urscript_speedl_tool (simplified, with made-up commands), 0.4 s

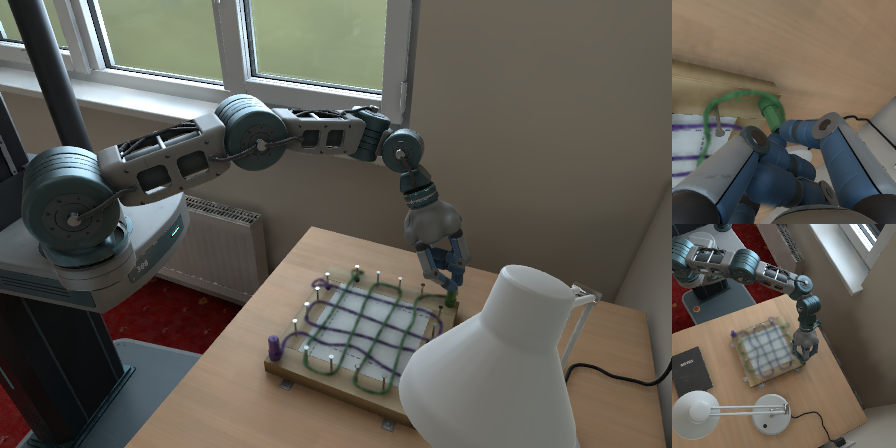R 217 578 644, 38 85 -36, 61 -52 -60, 0, tips 0 24 125, 8 0 156, 0 -17 91, -10 0 156. Base. Camera 665, 0 57 82, 100 0 0

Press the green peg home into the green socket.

speedl(in_tool([0.000, -0.001, 0.004, 0.00, 0.00, 0.00]), a=5)
rq_move(255)
set_thumb([0.000, 0.000, 0.000])
set_index([0.022, 0.000, 0.008])
set_middle([0.000, 0.000, 0.000])
set_ring([-0.004, 0.000, 0.007])
set_base([0.000, 0.000, 0.000])
